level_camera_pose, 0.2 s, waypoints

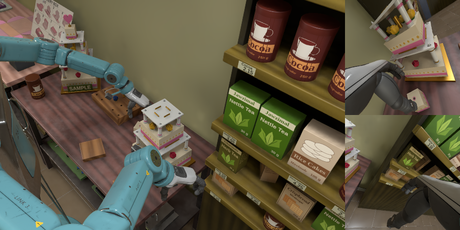R 47 738 465, 0 100 1, 95 0 30, 80, tips 15 -1 125, 21 94 126, 4 94 125. L -107 886 927, 0 100 -5, -98 1 19, 75, tips 15 -2 124, 24 -92 125, 6 -92 125. Base. Camera 1007, 2 68 73, 100 -3 0
R512684366500600501595500530080t500500500i500500500m500500500 L473721482500600495402501519075t500500500i500500500m500500500 B500500500

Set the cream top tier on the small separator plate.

R512685365500600500596500529080 L472728484500600499405500533075
